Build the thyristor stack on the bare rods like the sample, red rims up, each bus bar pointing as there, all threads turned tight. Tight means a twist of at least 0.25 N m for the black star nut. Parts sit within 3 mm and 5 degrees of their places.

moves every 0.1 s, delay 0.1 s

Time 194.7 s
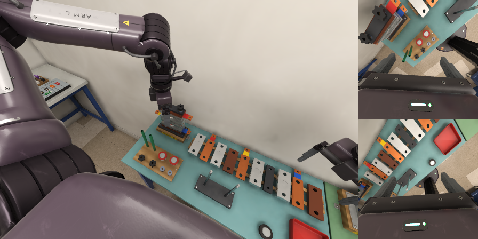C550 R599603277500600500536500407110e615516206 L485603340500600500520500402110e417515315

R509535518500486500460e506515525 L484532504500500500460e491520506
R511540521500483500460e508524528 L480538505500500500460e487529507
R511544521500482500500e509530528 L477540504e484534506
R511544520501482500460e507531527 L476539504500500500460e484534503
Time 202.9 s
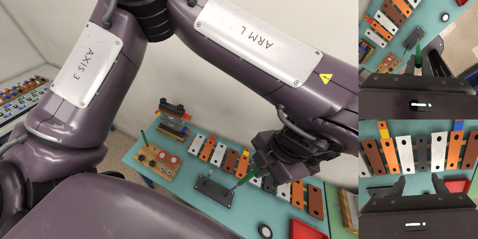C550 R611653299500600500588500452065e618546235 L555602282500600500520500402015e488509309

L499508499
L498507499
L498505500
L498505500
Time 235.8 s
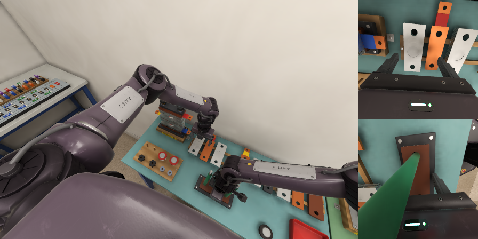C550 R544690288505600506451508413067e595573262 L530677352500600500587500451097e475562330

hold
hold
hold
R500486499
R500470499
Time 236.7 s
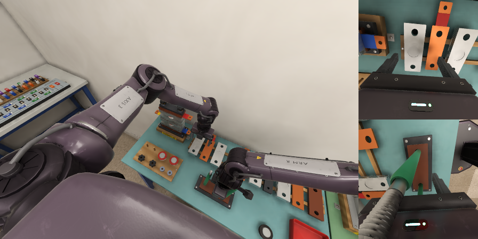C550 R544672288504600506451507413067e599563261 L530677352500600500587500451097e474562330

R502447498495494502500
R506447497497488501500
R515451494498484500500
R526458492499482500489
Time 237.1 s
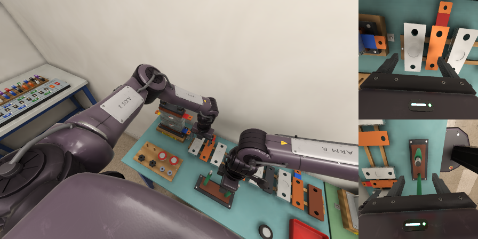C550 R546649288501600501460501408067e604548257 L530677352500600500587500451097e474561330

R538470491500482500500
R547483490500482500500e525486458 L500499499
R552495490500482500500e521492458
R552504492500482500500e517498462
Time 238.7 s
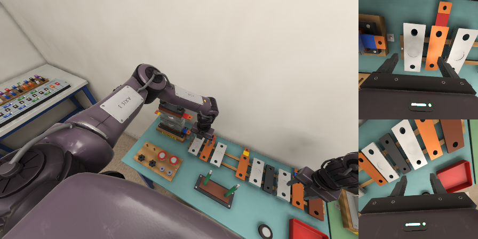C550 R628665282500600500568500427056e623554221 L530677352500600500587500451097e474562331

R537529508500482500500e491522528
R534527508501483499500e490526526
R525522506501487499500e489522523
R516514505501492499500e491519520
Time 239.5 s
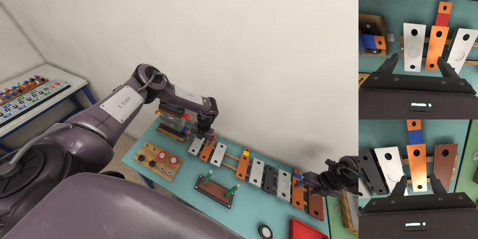C550 R648681286500600500588500452056e618566233 L530677352500600500587500451097e473561331

hold
hold
hold
R497498500
hold
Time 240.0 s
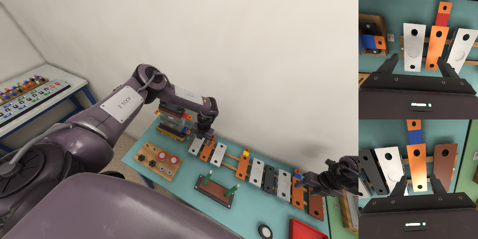C550 R648681287500600500587500451056e618566233 L530677352500600500587500451097e474561331

hold
hold
R500507498
R501516498
R499520498
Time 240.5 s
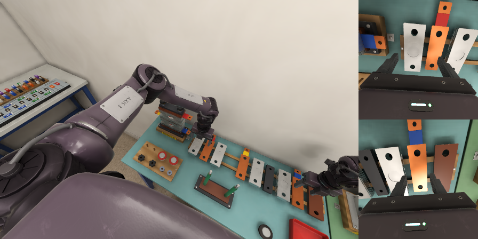C550 R648682287500600500587500451056e618567234 L530677352500600500587500451097e474561331

R499518498
R499514499
R498510499
R498505499
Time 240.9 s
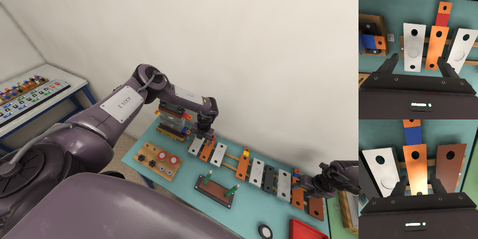C550 R648691286500600500587500451056e614573237 L530677352500600500587500451097e474561331

hold
hold
R498498499500500500460
R498498499500500500460
R499499499500500500460
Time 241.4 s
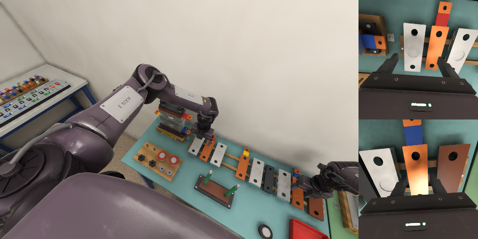C550 R648693286500600500587500451056e613574238 L530677352500600500587500451097e474561331

hold
R498499498500500500460
R498499498500500500490
R498499498500500500490
R498499498500500500490
hold
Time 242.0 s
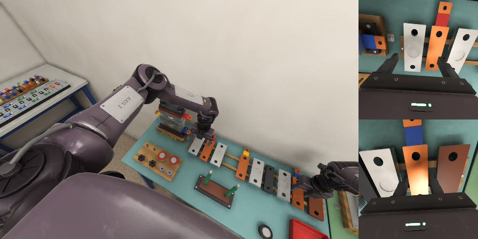C550 R649693286500600500587500451048e613574238 L530677352500600500587500451097e474561331

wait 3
R498489499
R497478499500501500500
R495464501501506499500
R489454499501511500500
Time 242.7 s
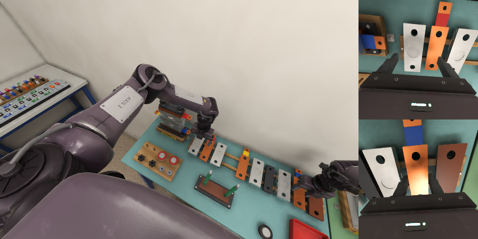C550 R648689286500600500587500451048e615571236 L530677352500600500587500451097e473561330

R480451499501515500500
R472455500500518500500
R466458501500518500500
R463461501500518500500e504483488
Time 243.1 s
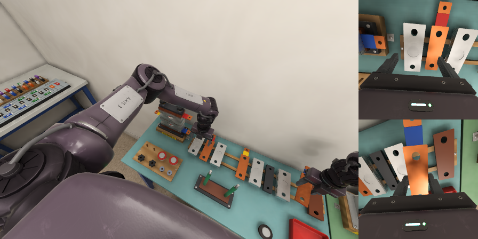C550 R640670286500600500574500433048e621560225 L530677352500600500587500451097e473561331

R461464500500518501500
R459467500500518501500
R457469500500519500500
R456470500500519500500
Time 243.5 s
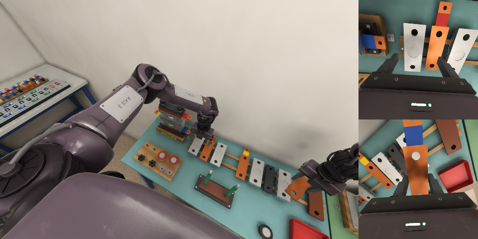C550 R624654286500600501553500415048e623553218 L530677352500600500587500451097e473561331

R454473500500518500500
R453475501500518500500e497490512
R451477502500518501500e495481519
R451479501500518501500e493475522
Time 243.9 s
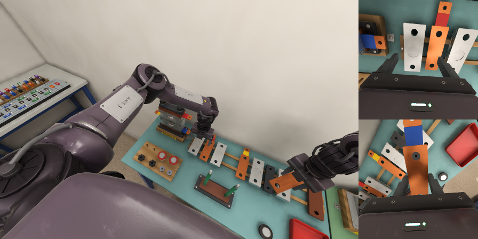C550 R604642287501600501526501404048e623550219 L530677352500600500587500451097e473561331

R450482500500518500500e491477525
R450485499500518500500e488480528
R449488500500519500500e487485530
R449491500500519500500e484487533
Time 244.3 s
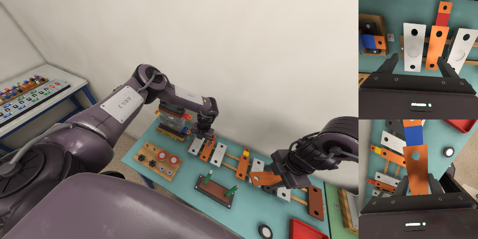C550 R583635287500600501499501400048e620540228 L530677352500600500587500451097e474561331

R448494500500518501500e481489535
R448497500500518501500e479495536
R451502500500518500500
R455505500500516500500
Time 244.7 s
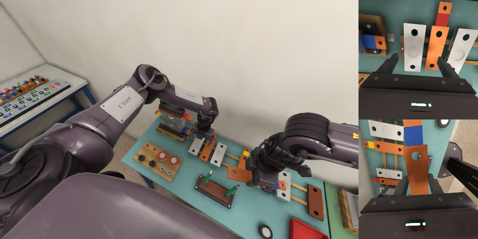C550 R561633287500600500471500404048e612536243 L530677352500600500587500451097e474562331

R465504500500513500500
R477503499500509500500
R489501499
hold
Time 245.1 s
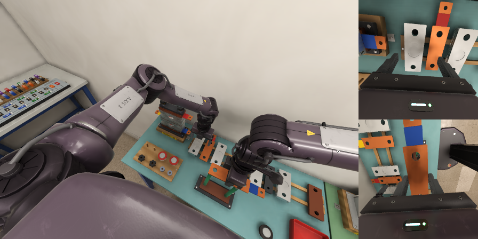C550 R546636288500600500452500412048e605539254 L530677352500600500587500451097e474561330

hold
hold
hold
hold
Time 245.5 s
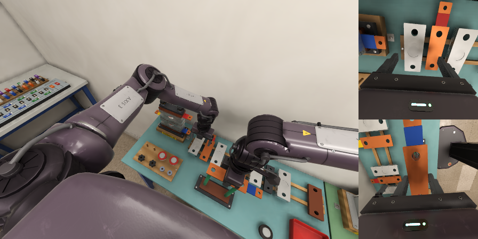C550 R545636288500600500452500412048e604540255 L530677352500600500587500451097e474561330

R500499499
hold
hold
R500498498
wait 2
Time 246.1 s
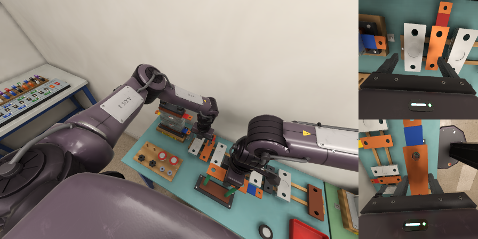C550 R545636288500600500452500412048e605540255 L530677352500600500587500451097e474561330

R498501500500501500500 L501509499
R497504500 L502519499
R497508499500501499500 L501522498e509525493
R499511499 L500521499e506523492
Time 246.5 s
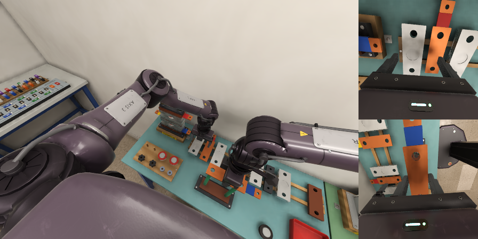C550 R544638288500600500451500413048e604541256 L531683352500600500587500451097e476565329

R499516499 L498518499
R499519499 L499512499500500500460
R500517498 L500506498500500500460
R500514499 L499501499501500500460
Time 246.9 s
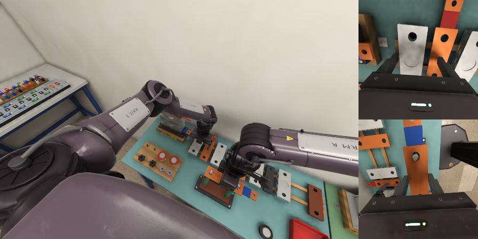C550 R544646288501600500450500413048e603545258 L531690352500600500587500451097e478572327

R499520499e496509505 L499499499
R499528499501500499500
R499536499503500498500 L500499498499500499460
R500542499504500498500 L501498498499500499460
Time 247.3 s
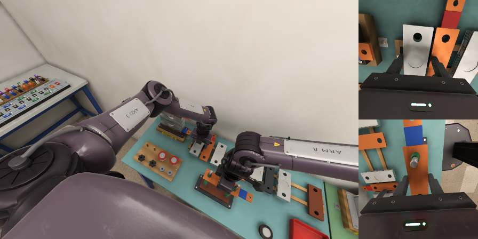C550 R544657288501600502450502413048e602550260 L531691352500600500587500451061e478573327

R501545498504500498500 L500498498500500500460
R501544498503500498500e488527506 L500498499500500500490
R499538499e489523505 L500498499500500500490
R499530499e492520502 L499498499500500500490
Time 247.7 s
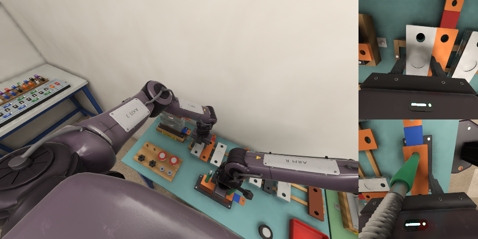C550 R544678288504600506451507413048e598563262 L531691352500600500587500451056e478573327

R499520498e494514501
R500513498501500500512e496507501
R500506499e498502501
Re498501501
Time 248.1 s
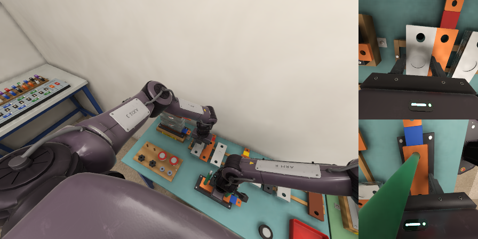C550 R544687288504600507451508413048e595570263 L531691352500600500587500451056e478573327

hold
hold
hold
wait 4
R500486499 L499497498
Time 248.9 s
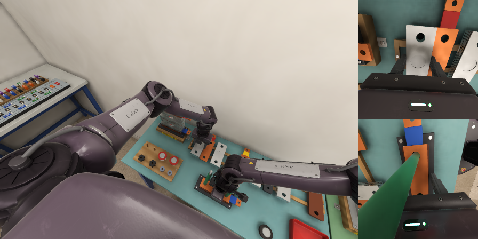C550 R544687288504600507451508413060e595570263 L531691352500600500587500451056e478573327

R500471499
R500458499499500500500
R500451498497500501500 L500496499
R499448499496500502500e509467496 L500488499
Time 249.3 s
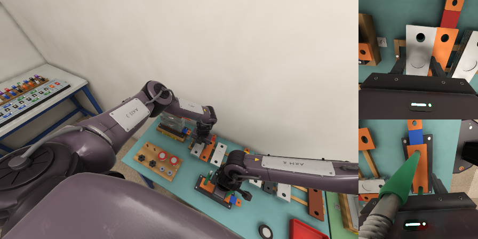C550 R544676288504600507451508413060e598563262 L531691352500600500587500451056e478573327

R500448499495499503500 L500479498
R500453499496493502500 L499474498501496500500
R501458499498486500500 L499471495500492500500
R504461500499482500500 L500468491500487500500
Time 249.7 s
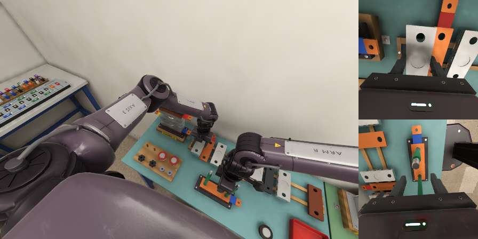C550 R544654288500600501455501411060e602550259 L531684351500600500589500454056e475568329

R509463502499482500505 L502466486500483500500
R518468506500482500500e508475485 L503465482500482500500
R525475509500482500500 L503466480500482500500
R531486511500482500500 L503468479499481500500
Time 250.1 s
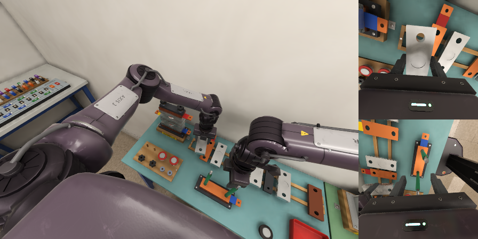C550 R549638290500600500481500402060e606538254 L532669346500600501597500476056e469561332

R535497512500482500500 L503468478499481500500
R536506513500482500500 L503469477500482500500e499490502
R535511513500482500500 L504470477500482500500e501487501
R532516511500482499500e502502498 L504471475499481500500e504483499
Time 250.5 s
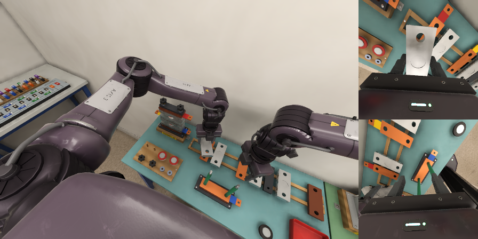C550 R564636296500600500509500400065e610535247 L533656337500600501600500505056e465556333

R530519511501482499500 L503472473500481500500e507477498
R529522511501481500500 L503473472500481500500e508474497
R528524510501482500500 L504475471499481500500e509476496
R526526509500482500500e500516506 L505476470499481500500e510482495
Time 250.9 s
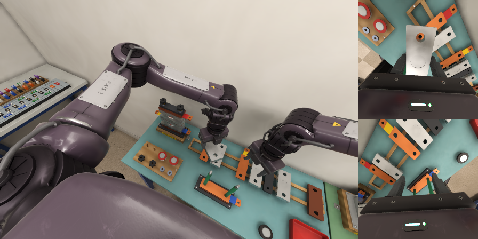C550 R578644301500600500536500407065e611537246 L535644326501600501594499533056e467547333

R525527509500481499500e501522506 L504478469500481500500e511482494
R524529509501482499500e500525505 L504481467500481500500e514483493
R522529508501482500500e499525505 L505483466500481500500e516484492
R521529508500482500500e497525507 L505487464500481500500e517491493
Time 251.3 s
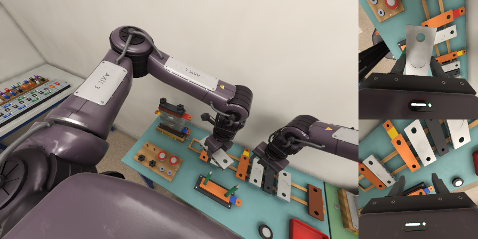C550 R590657306500600500560500420065e611545248 L537635312500600500581499559056e471538330

R521529508500482500500e495526508 L505492464500482500500e518493492
R519528507501483500500e494523509 L504499465499482500500e519494491
R516524506501485499500e493520508 L504503468499483500500e519501492
R512519505501488499500e493519506 L502504475500487500500e515506495
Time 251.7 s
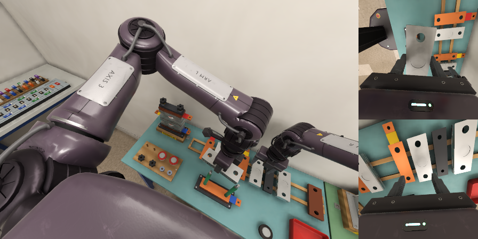C550 R599670309499600500580500440065e610555250 L540632297500600500561500580056e479534327

R508515503500491500500e493515506 L501504483500491500500
R504507502500495500500e495510504 L500501492
R500501500e497504504
L498498500
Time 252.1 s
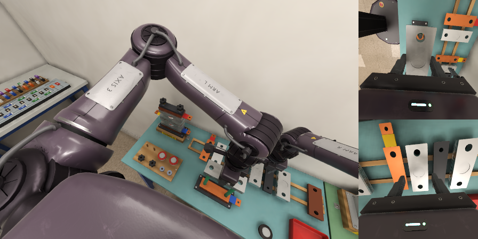C550 R604677311500600500588500452065e608561252 L541634289500600500548500587056e484536325

hold
hold
hold
L498499500
L498500500
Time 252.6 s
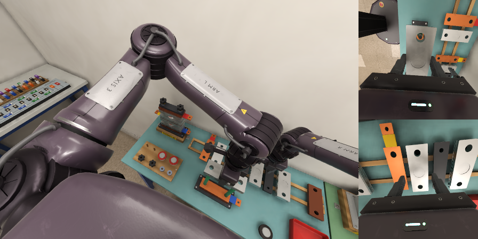C550 R604677311500600500587500452065e608561252 L541634289500600500549500587056e484536325

hold
hold
hold
L501500498
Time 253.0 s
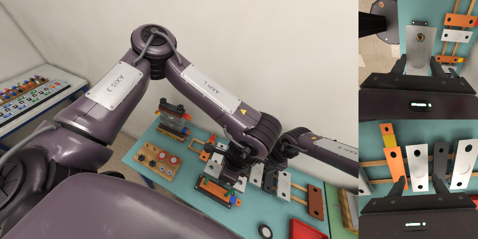C550 R604677311500600500587500451065e608561252 L541635290500600500549500587056e484536325

L503503497
L502507498
L500510499500500499500
L499515499
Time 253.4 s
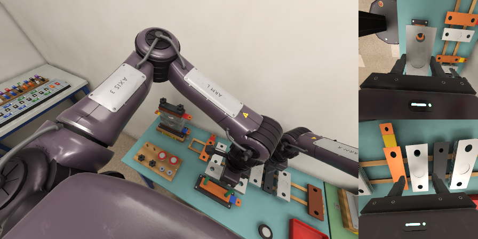C550 R604677311500600500587500451065e608561252 L542638289500600500549500587056e485538325

L498519499
L498517499
L498514500
R499499499 L499519499e506510498
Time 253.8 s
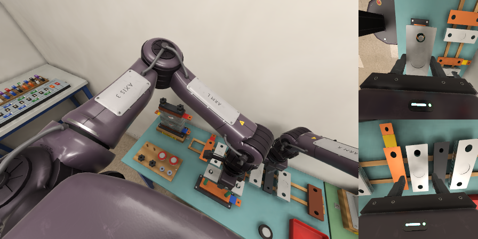C550 R604677311500600500587500451065e608561252 L542646289500600500549500587056e487543325

L499526499e506514498
L498535500502500499500e509521496
L498541500503500498500e510524496
L499543499503500498500
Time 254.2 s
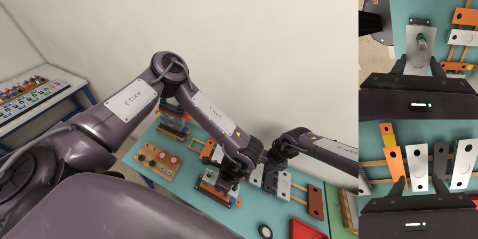C550 R604677311500600500587500451065e608561252 L542660289501600502549498587056e490550324

L498543499503500498500
L499536500
L499529499
L499519499
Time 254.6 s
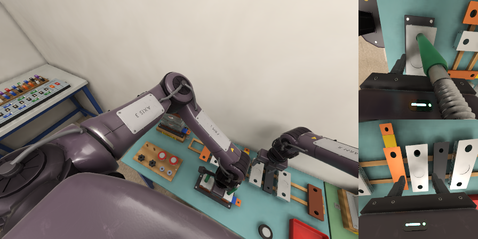C550 R604677311500600500587500451065e608561252 L542678289503600505549494587056e493562321

L498513500500500500512
L499506500
hold
hold
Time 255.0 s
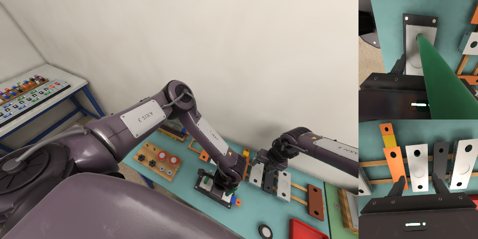C550 R604677311500600500587500451065e608561252 L542684289503600505549494587060e494567319

hold
hold
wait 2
L498486500e500489502
L498470499e497479506
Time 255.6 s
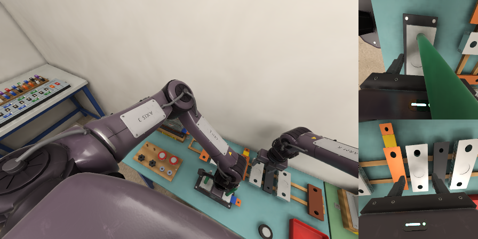C550 R604677311500600500587500451065e608561252 L542684289503600505549494587068e494567319

L499457499499500500500e494472508
L498450499497500502500
L498451500497500502500
L496456502497500502500
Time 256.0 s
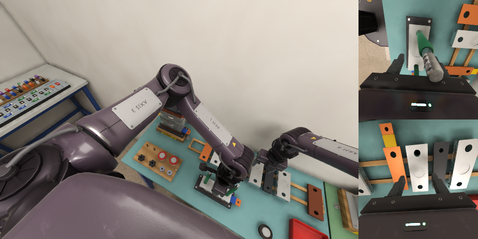C550 R604677311500600500587500451065e608561252 L542667289502600503549496587068e492555323

L485467510498501501500
L472478519499503501500e471480513
L462492525499503500500e462486515
L457503529500503500500e457493515
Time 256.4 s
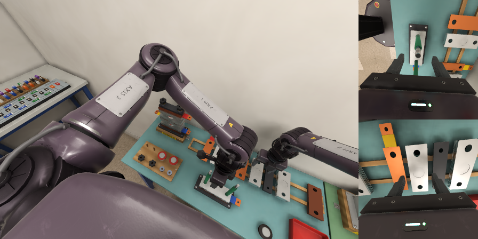C550 R604678312500600500587500451065e607561252 L536652294500600500551500586068e482545328

L456510530500504500500e458499512
L458515529500504500500e458502510
L459519529500503500500e456511508
L460522528500503500500e451525506
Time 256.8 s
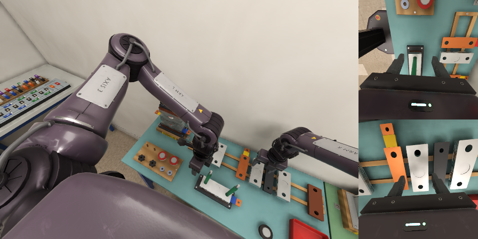C550 R604677311500600500587500451065e608561252 L518656307501600500555500583068e463543333

L461525526500504500500e449532502
L461528526501504500500e456527497
L465529524501503500500e468520495
L470527521500503500500e472518494
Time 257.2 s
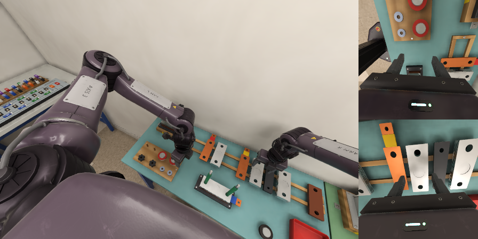C550 R604677311500600500587500452065e608561252 L501666319501600500560500580068e441554334

L477522515500503500500e481517494
L484515510
L493507505
hold
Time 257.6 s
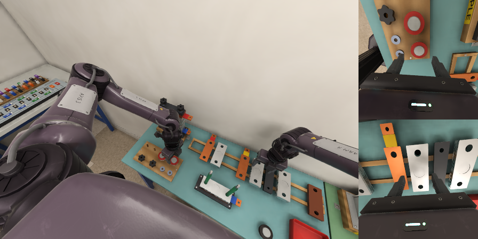C550 R604677311500600500587500451065e608561252 L490677327501600500563500578068e432561331

hold
hold
hold
hold
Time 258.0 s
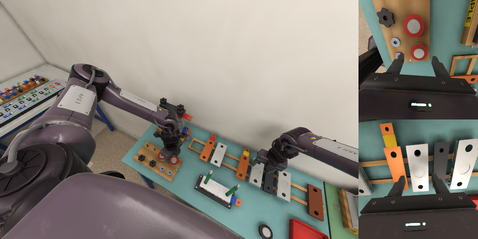C550 R604677311500600500587500451065e608561252 L490678327501600500562500578068e431561331

L501499499
hold
L501499498
hold
hold
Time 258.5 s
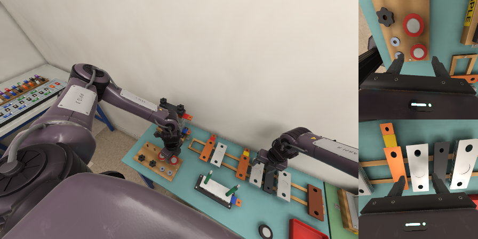C550 R604677311500600500587500451065e608561252 L490678327501600500562500578068e432561332

hold
L500509500
L500519501
L500523501
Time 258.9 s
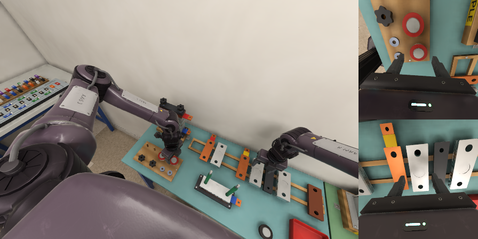C550 R604677311500600500587500451065e608561252 L490681327501600500562500578068e432562332

L500522500
L499518499e506516498
L499513499e503513498
L499507499501500500500e502507499
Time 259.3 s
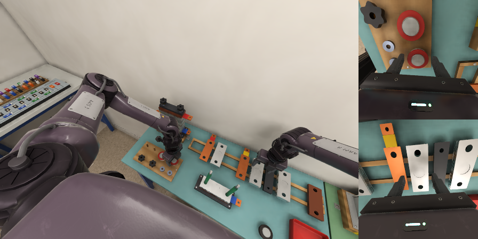C550 R604677311500600500587500451065e608561252 L490690327500600500562500578068e435568331

Le503503500
hold
L500499499500500500460
L500499499500500500460
L500499499500500500460
hold
